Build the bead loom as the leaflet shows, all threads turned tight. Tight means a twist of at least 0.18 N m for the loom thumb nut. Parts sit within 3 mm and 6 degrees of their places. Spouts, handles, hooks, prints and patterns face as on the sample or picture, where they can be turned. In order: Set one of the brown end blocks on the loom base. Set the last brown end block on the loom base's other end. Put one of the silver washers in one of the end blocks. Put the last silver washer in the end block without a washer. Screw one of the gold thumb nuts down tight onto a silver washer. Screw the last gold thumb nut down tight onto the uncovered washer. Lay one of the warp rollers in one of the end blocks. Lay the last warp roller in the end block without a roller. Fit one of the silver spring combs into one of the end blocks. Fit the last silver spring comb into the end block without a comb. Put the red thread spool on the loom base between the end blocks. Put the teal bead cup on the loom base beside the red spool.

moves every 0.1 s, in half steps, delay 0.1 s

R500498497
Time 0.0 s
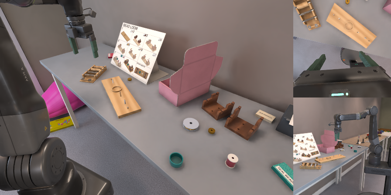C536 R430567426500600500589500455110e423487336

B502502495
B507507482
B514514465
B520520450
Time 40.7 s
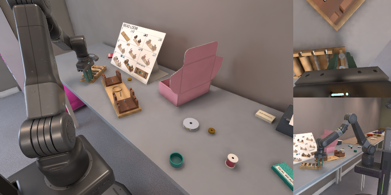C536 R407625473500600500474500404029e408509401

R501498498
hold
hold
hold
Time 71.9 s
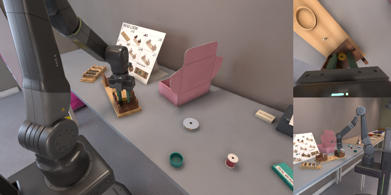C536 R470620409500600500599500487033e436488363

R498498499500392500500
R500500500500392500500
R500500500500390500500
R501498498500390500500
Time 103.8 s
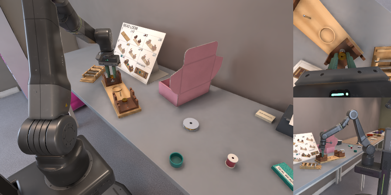C536 R446615461500600500402500522026e427499389

R500506497
R500506497
R500508497
R500508497
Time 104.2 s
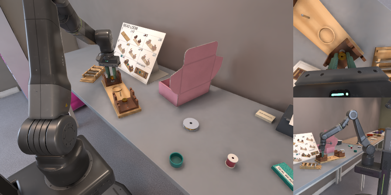C536 R446616461500600500402500522026e427500390

R500508497
R502508497
R502508497
R500508497
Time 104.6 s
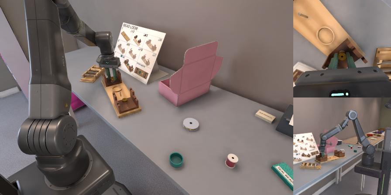C536 R446618461500600500402500522026e427501391

R500504497
hold
hold
R501500498500524500500
R501500498500552500500
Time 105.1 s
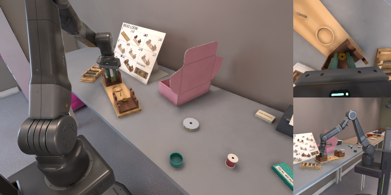C536 R446619461500600500402500522026e427501392

R501500498500580500500
R501500498500600500500
R501500498500608500500
R500500497500608500500
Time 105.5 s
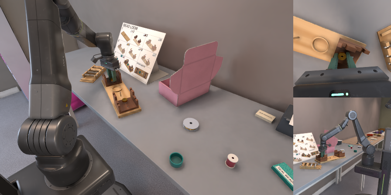C536 R446619461500600500429500571026e427501392

R500500497503608500500
R500502497503610500500
R500502497502610501500
R500502497502608501500
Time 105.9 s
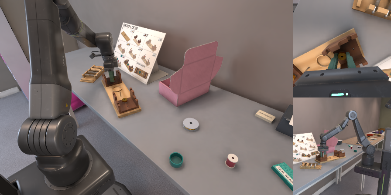C536 R446619460501600500505500600026e427501392

R500502497502608501500
R500502497502610501500
R500502497502610501500
R500502497500610500500
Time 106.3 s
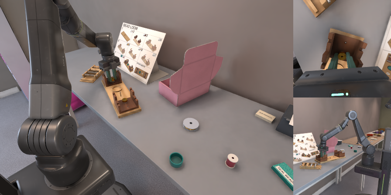C536 R446619460500600500577500564026e427501392

R500502497500610500500
R500502497502608501500
R500502497500608500500
R500502497500610500500
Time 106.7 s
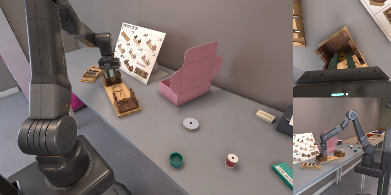C536 R446619460500600500599500486026e427501392

R500502497502610501500
R500502497500608500500
R501502498500608500500
R501502498502610501500
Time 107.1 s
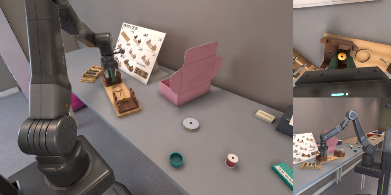C536 R446619460500600500557500418026e427501392

R501502498500610500500
R501502498500608500500
R501502498501608498500
R501502498500610500500
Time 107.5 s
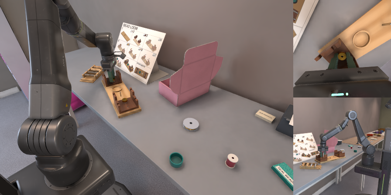C536 R446619460500600500478500403026e427501392

R501502498502610501500
R501502498503608500500
R501502498500594500500
R501502498500576500500
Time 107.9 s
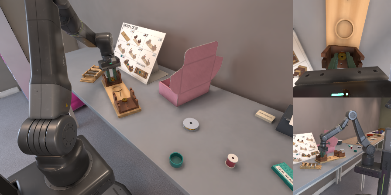C536 R446620461500600500413500451026e427501392

R501502498501544498500
R501502498500516500500
hold
hold
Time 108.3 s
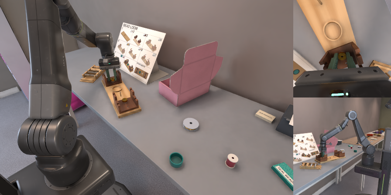C536 R446620461500600500401500485026e427501392

R501498498
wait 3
R501498498500500500510
R501498498500500500507
hold
hold
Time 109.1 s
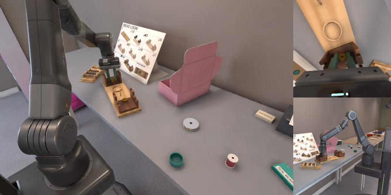C536 R446620461500600500401500485033e427501392

hold
hold
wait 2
R500500497502474501500
R500502497503446500500
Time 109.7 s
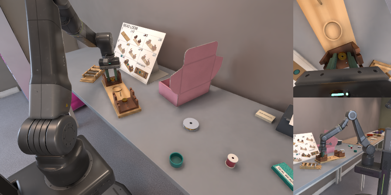C536 R446620461500600500403500478033e427501392

R500500497501420498500
R500498497500400500500
R500498497500392500500
R501498498500392500500
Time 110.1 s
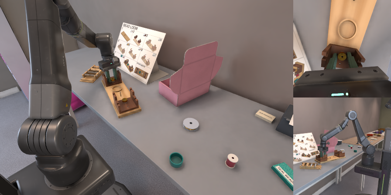C536 R446620461500600500432500426033e427501392

R501498498500392500500
R501498498500390500500
R500498497500390500500
R500498497500392500500
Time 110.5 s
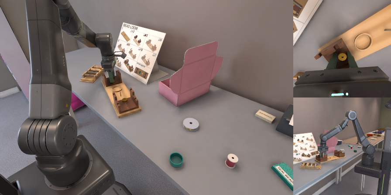C536 R446620461500600500509500400033e427501392

R500498497500392500500
R500498497500390500500
R500498497501390498500
R501496498501392498500
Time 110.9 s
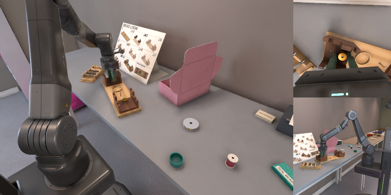C536 R446620461500600500579500439033e427501392

R502496497500392500500
R502498497498390499500
R500498497500390500500
R498498499500392500500
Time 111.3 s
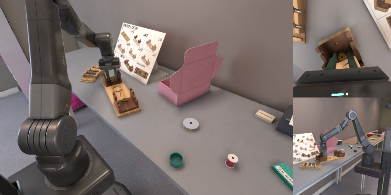C536 R446620460500600500598500518033e427501392

R500498497500392500500
R500498497500390500500
R501498496500390500500
R502498497501392498500
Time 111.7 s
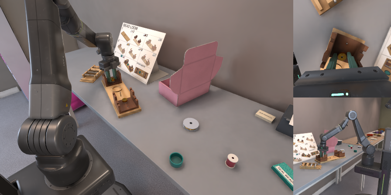C536 R446619461500600500553500585033e427501392

R501498498501392498500
R500498497500390500500
R500498497500390500500
R500498497500392500500
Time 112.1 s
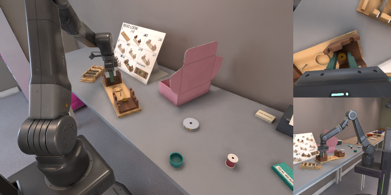C536 R446619460500600500473500596033e427501392

R500498497500392500500
R501498498500392500500
R501498498500404500500
R500498497500424500500
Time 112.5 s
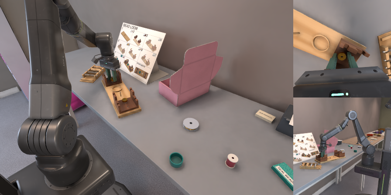C536 R446619460500600500412500547033e427501392

R500498497500456500500
hold
hold
hold
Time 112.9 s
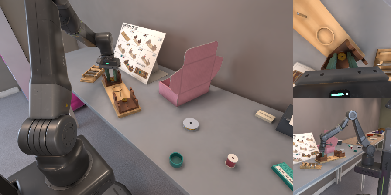C536 R446619460500600500402500521033e427501392

R501498496500500500481
hold
hold
R501498498
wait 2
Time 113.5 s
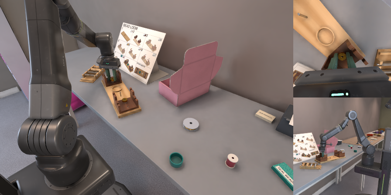C536 R446619460500600500402500521026e427501392

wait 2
R501498498503526500500
R501498498503554500500
R501498498500580500500
R501498498500598500500
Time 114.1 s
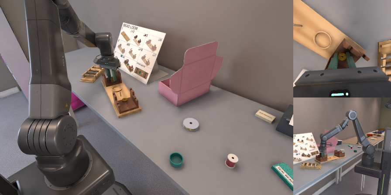C536 R446619460500600500412500547026e427501392

R501498498500606500500
R501498498500610500500
R501498498500610500500
R501498498500608500500
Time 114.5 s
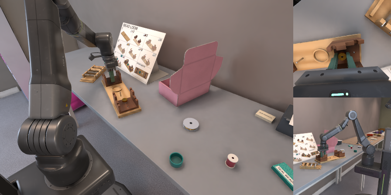C536 R446619460500600500474500596026e427501392

R501498498501608498500
R501498498501610498500
R500498497502610501500
R501498496502610501500
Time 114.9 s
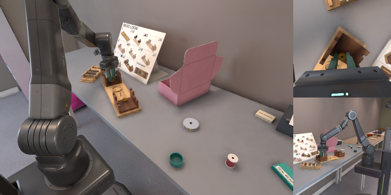C536 R446619460500600500553500585026e427501392

R501498496500608500500
R501498496500608500500
R501498496500610500500
R501498496500610500500
